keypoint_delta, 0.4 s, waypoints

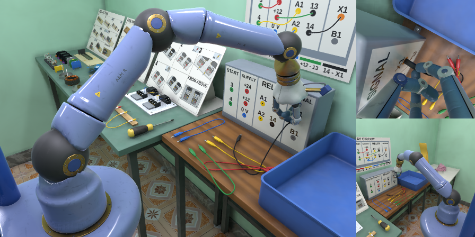R 336 435 731, 30 94 18, -80 35 -49, 14, tips 0 28 101, 8 4 144, -7 5 143. Base. Camera 582, -1 50 86, 100 2 0

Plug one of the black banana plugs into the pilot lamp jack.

R495503498505497502498500498t500500499i483492489m516492489 B500500500
